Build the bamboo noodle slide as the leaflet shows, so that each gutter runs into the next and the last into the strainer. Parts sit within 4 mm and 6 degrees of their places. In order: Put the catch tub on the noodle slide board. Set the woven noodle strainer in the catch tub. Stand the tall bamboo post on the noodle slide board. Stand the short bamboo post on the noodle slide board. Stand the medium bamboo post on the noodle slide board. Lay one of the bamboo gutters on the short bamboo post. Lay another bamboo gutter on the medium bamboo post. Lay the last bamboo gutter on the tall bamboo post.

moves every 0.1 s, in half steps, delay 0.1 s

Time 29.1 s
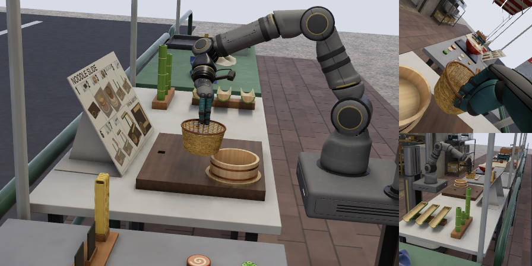C519 R514604581503597476495476403000t513531604i518542604m504543603e582539604

R579514543501462496500
R559528533501472496500
R533526519
R514516509
hold
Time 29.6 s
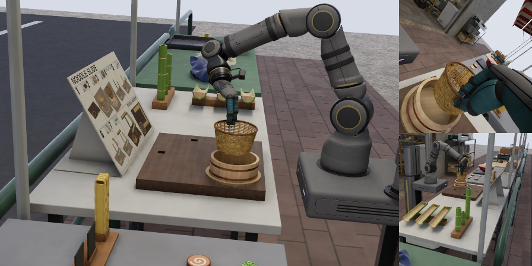C519 R530607589511597478519477405000t513531604i518542604m504543603e586537605

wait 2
R500500502
hold
R500510502498500500500
R497526504496500499500
R497544504495500497500
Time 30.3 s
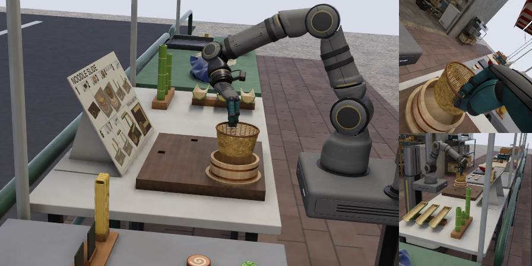C519 R530608589512597479520477405000t513531604i518542604m504543603e585537605

R497556504
R500558502
R500556500
R500546500
R500534500
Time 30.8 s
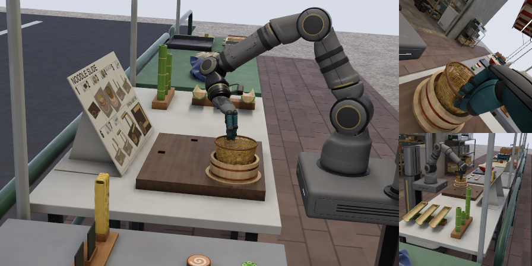C519 R530619590513596476519474405000t513531604i518542604m504543603e580540608

R500520500
R500510500
hold
hold
Rt501513496i500501500m500501501
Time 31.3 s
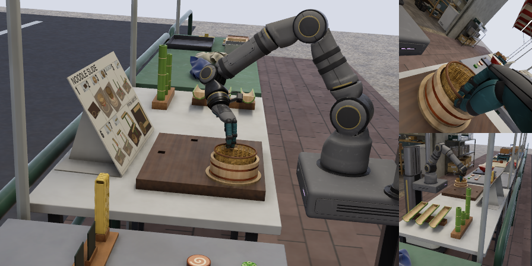C519 R530623589513596476519474405000t513531604i518542604m504543603e579542609

Rt500504499m500500501
Rt500499500m500500499
Rt500497500i500499499m500499499
Rt500497500i500500499m500500499
Rt500497500i500502500m500502500
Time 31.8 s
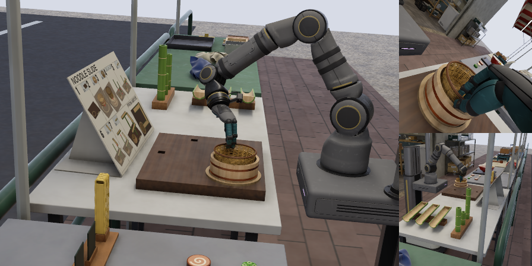C519 R530623589513596476519474405003t513529604i518544605m504545603e579542609

Rt500494500i500508500m500507500
Rt500493500i500509501m500508501
Rt500493501m500507502
Rt500494501
Rt500499500m500502501
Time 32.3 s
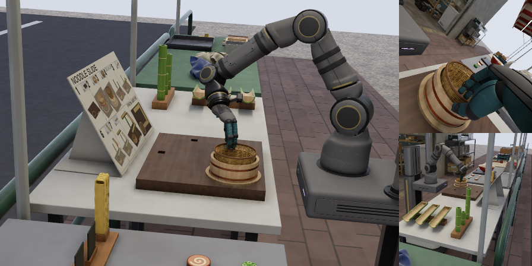C519 R530623589513596476519474405020t513521605i518554605m504554605e579542609

Rt500502500i500501500
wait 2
R499474504t500495500i500506500m500506500
R499448506t500489500i500512500m500512500
R498424508t500486500i500514500m500514500
R498422508
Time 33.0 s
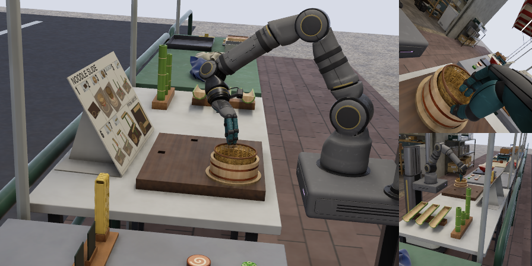C519 R530618590513596476519474405032t513517605i518562605m504562605e580541608

R498442508
Rm500502500
R500490502
hold
hold
hold
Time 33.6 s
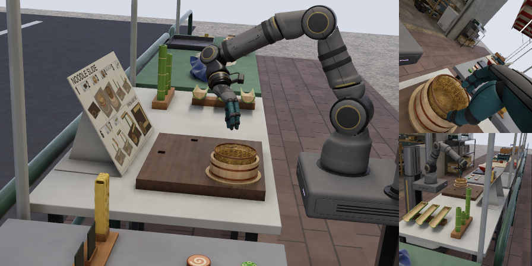C519 R530609591513596476519474405047t513509605i518569605m504569605e584539607

hold
hold
R498502502
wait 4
B500496500
B500488500
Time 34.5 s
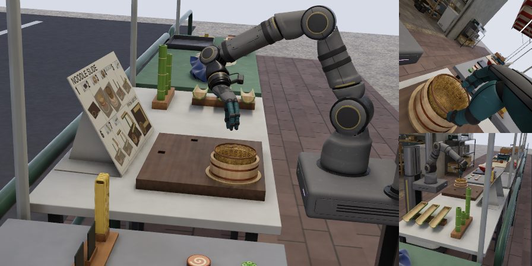C519 R530610591513596477519474405047t513509605i518569605m504569605e583539607

B500478500
B500469500
B500461501
B500453501
B500446500
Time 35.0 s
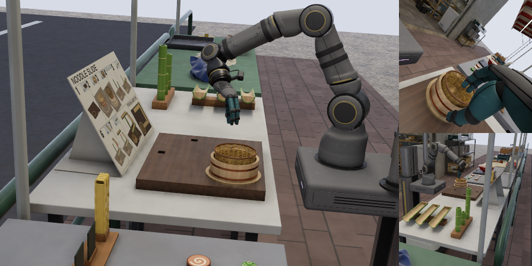C519 R531610605513596477520474405047t513509605i518569605m504569605e584539619

B501440500
B501435501
B500431501
B500428501
B500426501
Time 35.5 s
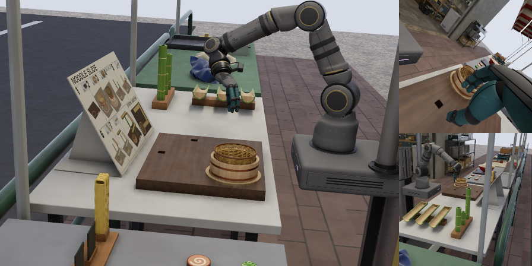C519 R534610641513596477520474405047t513509605i518569605m504569605e587539657

B501425501
B500426500
B500428500
B500431501
B501435501
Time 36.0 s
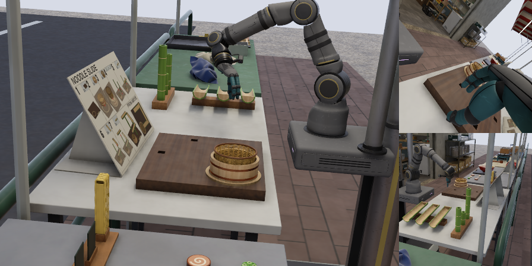C519 R536610675513596476520474405047t513509605i518569605m504569605e589539688

B500440501
B500447500
B500454500
B500461500
B500469501
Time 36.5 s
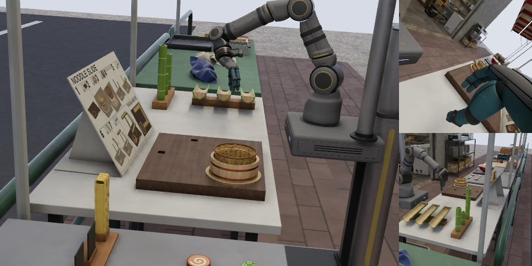C519 R538610703513596476520474406047t513509605i518569605m504569605e591539717

B500479500
B500488500
hold
hold
hold
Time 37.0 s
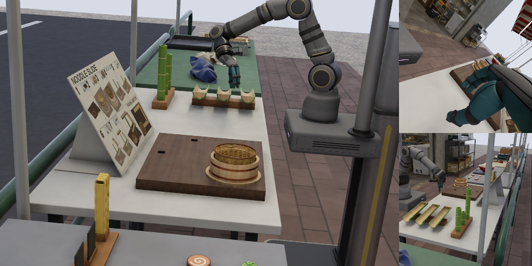C519 R539610711513596476520474406047t513509605i518569605m504569605e592539727

R472500496501512506500
R442498492501526513500
R409498485504540519500
R388498480505550524500
R375498481509558526500
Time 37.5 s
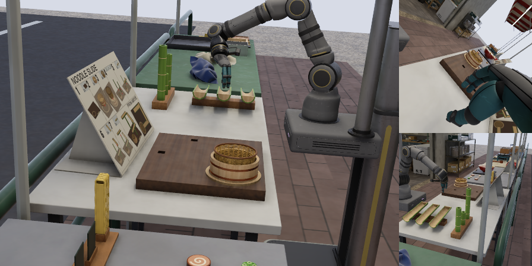C519 R528610709503597477507477403047t513509605i518569605m504569605e591539727

R369498490510564529500
R370498505514570532500
R371498517518574532500
R374498532523578534500
R376498543528580533500
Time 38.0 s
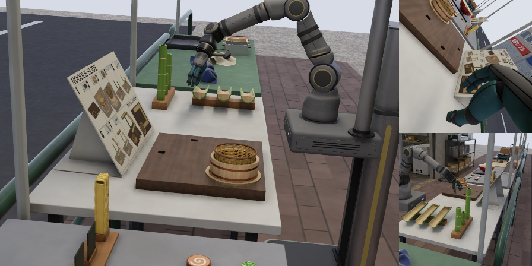C519 R500610709475597492465484408047t513509605i518569605m504569605e590540725

R380498556533584530500
R388500564537586526500
R404500567540584521500
R420500567541582519500
R441500573542580515500e454548363
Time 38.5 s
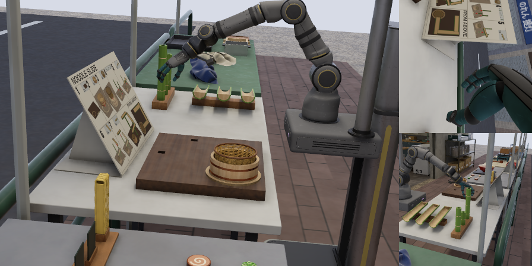C519 R477611724468588535420495441048t513509605i518569605m504569605e585541718

R464498582545580512500e454574345
R482492586541568509500e456582370
R489494581534550505500e461576414
R493498562522530505500e472552459
R498504538
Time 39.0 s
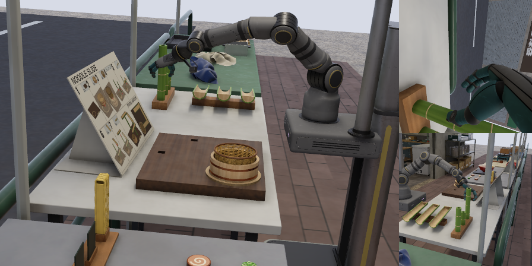C519 R472611742489573568401500484048t513509605i518569605m504569605e575554693

R499502516
R501498506502502500500
hold
hold
hold
hold
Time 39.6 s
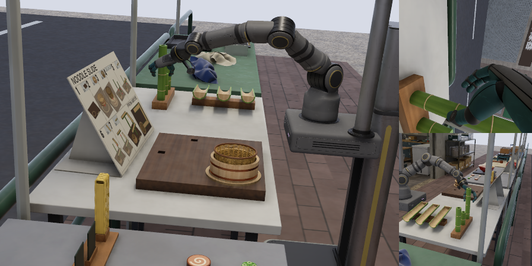C519 R472611745492571570401500489048t513509605i518569605m504569605e573558691

hold
R502500502
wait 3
R499504516
R497508532
R496514546
R495516550
R495514544
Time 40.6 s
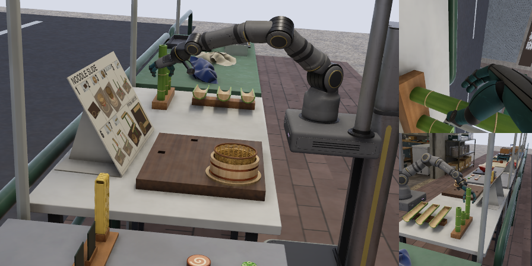C519 R471613750492571570401500489048t513509605i518569605m504569605e571558695

R496512536
R497506522
hold
R499500504
hold
